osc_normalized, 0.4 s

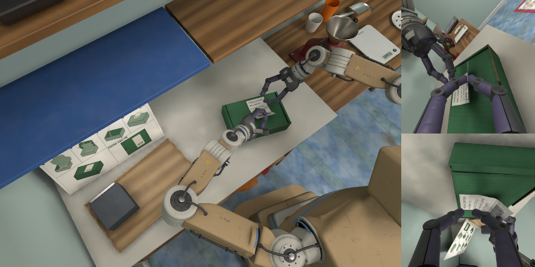R 539 59 959, 2 64 -77, -100 4 0, 13, tips 0 -15 146, 0 15 147. L 462 96 957, 36 -83 -43, -74 3 -67, 0, tips 0 6 146, 0 -7 146. Base. Camera 126 478 1874, 36 -13 -93, -34 -94 0

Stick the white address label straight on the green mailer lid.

[0.008, 0.130, -0.087, 0.000, 0.000, 0.000, 0.78, 0.000, 0.000, 0.000, 0.000, 0.000, 0.000, -0.013, -0.003, -0.080, 0.014, 0.311, -0.005, 0.99, 0.000, 0.000, 0.000, 0.000, 0.000, 0.000, 0.000, 0.000, 0.000]
